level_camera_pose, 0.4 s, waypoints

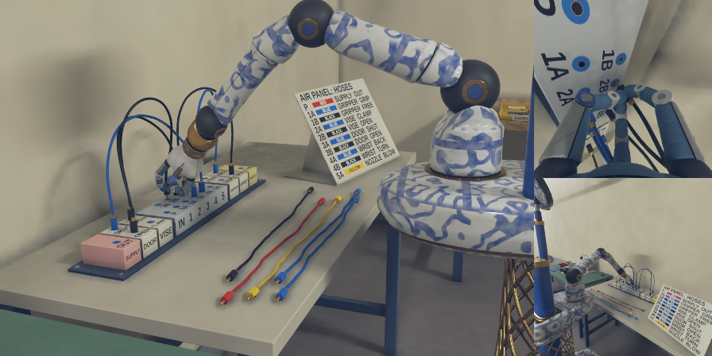R -260 442 1481, -51 74 44, -54 -67 51, 1, tips 0 -2 140, 10 4 144, -12 3 145. Base. Camera 530, -1 27 96, 100 3 0
R435610620449574544446433551001t500500500i500500500m500500500 B500500500

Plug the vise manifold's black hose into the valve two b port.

R435610620449574544446433551008t500509494i477488482m524489482
